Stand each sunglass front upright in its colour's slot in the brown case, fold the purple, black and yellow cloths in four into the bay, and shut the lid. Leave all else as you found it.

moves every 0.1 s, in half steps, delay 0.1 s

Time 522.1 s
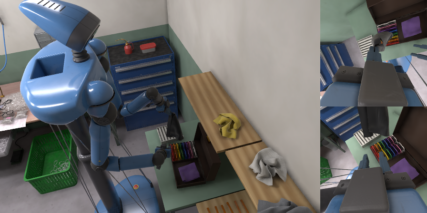C541 R479812502520555581597500476033e390765442 L488775543540590517479527406002e402769549

R498502510502506500500 L504498510492466494500
R498502510502506500500 L504498510494466494500
R498502510502506498500 L504500510494468494500
R498502510 L504500510494470494500
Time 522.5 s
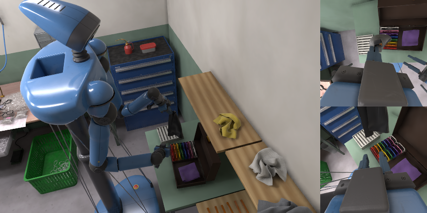C541 R479812504524554581596500472033e388764440 L490775545538590522505522403002e404768548

R496502510502504500500 L504498510494470492500
R498502510502506500500 L504498510496468492500
R496502510500506500500 L504498508496470494500
R498502510500506500500 L504498508494470492500
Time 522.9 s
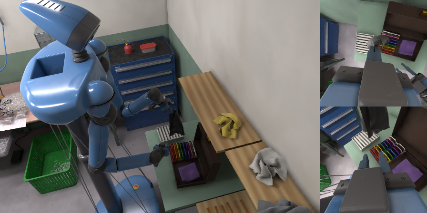C541 R479813507527553581595500468033e388764438 L490775547537589528529517406002e405768548

R498500508502506500500 L504498508494472492500
R498500508502504500500 L504498510496472492500
R498500508502504500500 L504496508496472492500
R498502508502504500500 L504498506496474492500
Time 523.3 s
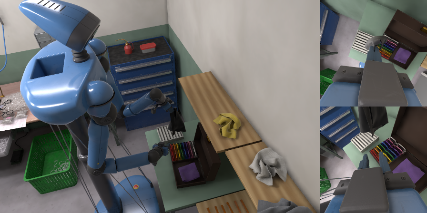C541 R478813509530552580593500464033e387763436 L491775549536588532550511414002e407768547

R498502508500504500500 L502498508496476492500
R498500508500504498500 L502496508496478492500
R498500506502504498500 L502496506496478494500
R498502506502504500500 L502498506496478494500
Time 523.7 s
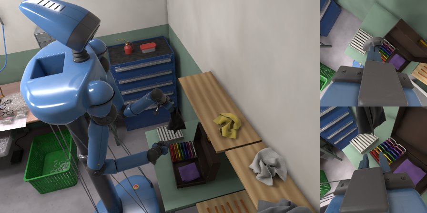C541 R478813511533551579592500461033e387763434 L492774551535587536565505424002e408768547

R498502506500504500500 L502498506498480494500
R498500504 L502498504498484494500
L500498502498490496500
hold
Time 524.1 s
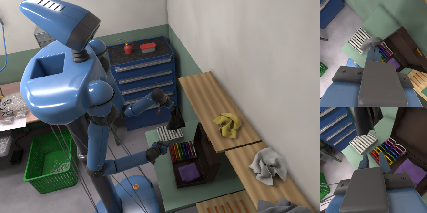C541 R478814512535551579591500459033e387763432 L493774552533586538575500434002e409767547

L500500500
hold
hold
hold
